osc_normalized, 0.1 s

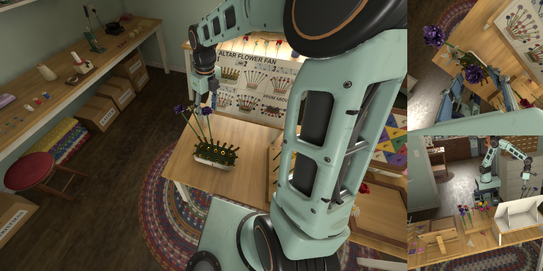R 421 286 321, -1 -6 -100, 86 -50 2, 71. Base. Camera -12 158 788, 54 18 -82, 32 -95 0

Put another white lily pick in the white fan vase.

[0.003, 0.002, 0.051, 0.000, 0.000, 0.000, -0.02, 0.000, 0.000, 0.000]
